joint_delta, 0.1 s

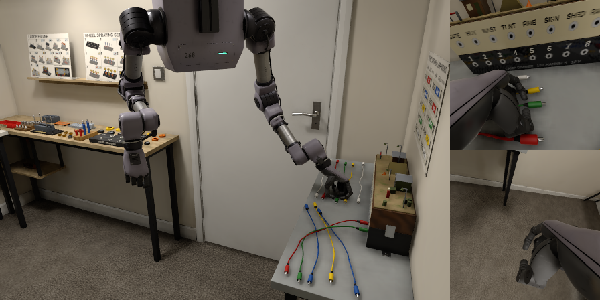R joints -52 2 136 0 -76 0, 89 -280 136, -49 -4 -87, 87 1 -49, 10, tips 15 29 108, 22 64 109, 5 44 74, -11 40 66, -27 38 60. L joints -25 18 79 -21 -25 99, 311 438 -2, 32 -27 -91, -48 -87 9, 8, tips 16 -30 108, 22 -62 109, 5 -44 75, -11 -40 67, -27 -37 59. Torso joints 792. Base. Camera 1173 -399 646, -86 36 -35, 39 92 -3

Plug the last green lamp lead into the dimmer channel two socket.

R499505502502500504501t500500500i500500500m500500500r500500500l500500500 L505495490507504490495t500497500i500504500m500500500r500500500l500500500 B500500500
